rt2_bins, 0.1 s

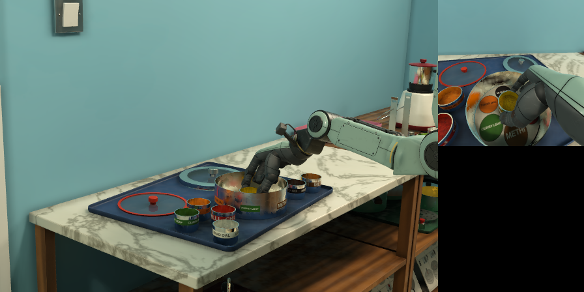R 575 19 46, 20 45 -87, 91 -41 0, 35, tips 20 19 149, 20 92 150, 8 54 76, -14 52 68. Base. Camera -486 1218 566, 68 -69 -24, -71 -71 3

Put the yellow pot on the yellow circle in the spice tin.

0 128 128 128 128 128 128 170 128 128 128 128 128 128 128 128 128 128 128 128 128 128 128
